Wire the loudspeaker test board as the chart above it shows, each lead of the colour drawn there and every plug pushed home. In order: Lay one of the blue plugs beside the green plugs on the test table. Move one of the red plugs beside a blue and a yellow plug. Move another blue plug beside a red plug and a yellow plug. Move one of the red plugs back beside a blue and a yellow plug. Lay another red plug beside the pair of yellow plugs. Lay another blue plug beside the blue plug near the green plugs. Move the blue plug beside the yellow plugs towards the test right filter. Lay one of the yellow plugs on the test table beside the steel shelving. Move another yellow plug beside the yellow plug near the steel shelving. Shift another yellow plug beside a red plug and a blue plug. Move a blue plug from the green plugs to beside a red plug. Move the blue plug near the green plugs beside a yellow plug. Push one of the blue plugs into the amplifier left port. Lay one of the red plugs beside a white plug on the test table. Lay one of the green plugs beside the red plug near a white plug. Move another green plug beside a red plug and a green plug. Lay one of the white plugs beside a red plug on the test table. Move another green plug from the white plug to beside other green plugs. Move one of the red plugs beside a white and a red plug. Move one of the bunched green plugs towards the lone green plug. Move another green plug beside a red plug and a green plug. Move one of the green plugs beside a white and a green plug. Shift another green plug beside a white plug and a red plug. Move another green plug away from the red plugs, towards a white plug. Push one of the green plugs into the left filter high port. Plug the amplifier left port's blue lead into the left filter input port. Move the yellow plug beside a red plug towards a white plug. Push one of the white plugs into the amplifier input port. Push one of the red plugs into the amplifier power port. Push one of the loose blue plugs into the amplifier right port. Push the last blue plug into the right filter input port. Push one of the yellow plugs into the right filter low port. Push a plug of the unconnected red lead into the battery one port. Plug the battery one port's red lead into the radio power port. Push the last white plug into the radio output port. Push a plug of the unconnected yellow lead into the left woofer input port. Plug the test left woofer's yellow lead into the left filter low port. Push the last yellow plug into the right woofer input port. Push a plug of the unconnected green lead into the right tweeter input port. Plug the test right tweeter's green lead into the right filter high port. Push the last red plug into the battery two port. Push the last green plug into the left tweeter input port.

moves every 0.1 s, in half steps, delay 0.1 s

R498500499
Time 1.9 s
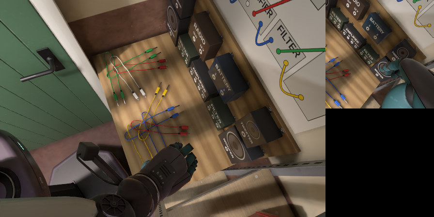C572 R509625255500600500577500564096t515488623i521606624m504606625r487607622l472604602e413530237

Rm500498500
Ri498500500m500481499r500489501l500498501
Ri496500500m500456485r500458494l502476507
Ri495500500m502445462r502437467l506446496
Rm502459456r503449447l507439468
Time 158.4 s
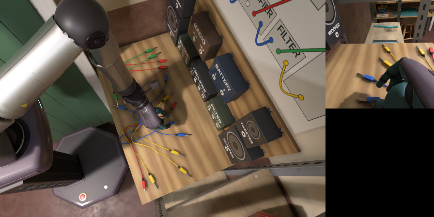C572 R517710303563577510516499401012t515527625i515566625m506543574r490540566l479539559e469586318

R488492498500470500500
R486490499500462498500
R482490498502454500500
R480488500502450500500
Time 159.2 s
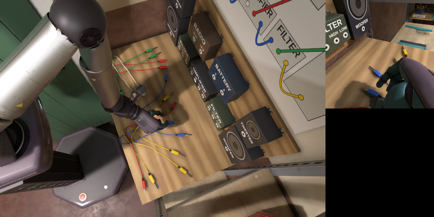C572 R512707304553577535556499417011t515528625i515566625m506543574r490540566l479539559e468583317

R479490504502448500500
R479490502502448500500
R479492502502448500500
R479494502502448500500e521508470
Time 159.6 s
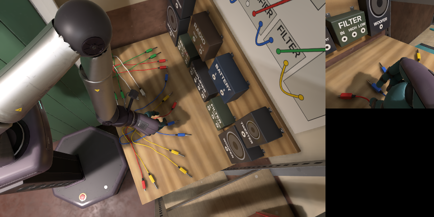C572 R509706305541577549577500436011t515528625i515566625m506543574r490540566l479539559e471583312

R479496502502446500500
R479498504500446500500
R479498504500446500500
R478500506500448500500
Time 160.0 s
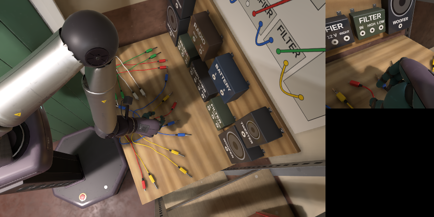C572 R505705306526577559592500460011t515528625i515566625m506543574r490540566l479539559e474584308

R479498504502448500500
R478500506502448500500
R481498504502448500500e512510482
R480498506500446500500
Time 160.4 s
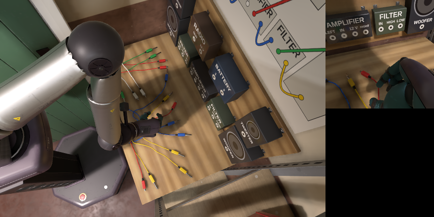C572 R502705308508577564599500487011t515528625i515566625m506543574r490540566l479539559e477585303

R480498506500446500500
R480500506500448500500
R478500506500448500500
R478500508500448500500
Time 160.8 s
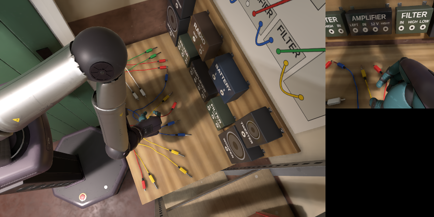C572 R498705309490577563599500515011t515528625i515566625m506543574r490540566l479539559e478587301

R478498508500448500500
R480498508500448500500
R480498508500448500500e500512510
R480498510500446500500e499516516
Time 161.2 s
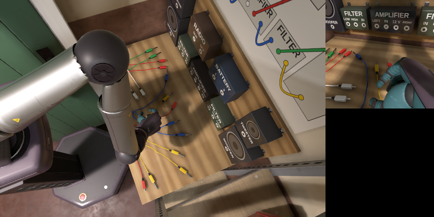C572 R494705310473577558591500542011t515528625i515566625m506543574r490540566l479539559e479588301

R480500510500446502500
R480500510500448502500
R480502510500448502500
R480502510502448500500
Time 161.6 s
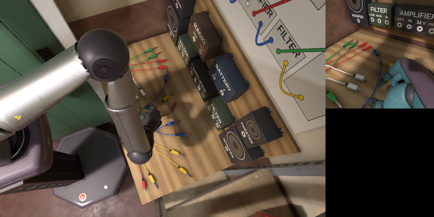C572 R491706312457577548575501566011t515528625i515566625m506543574r490540566l479539559e479590303

R480502510502448500500
R477502512500448500500
R477502512500448500500
R477502512500448500500
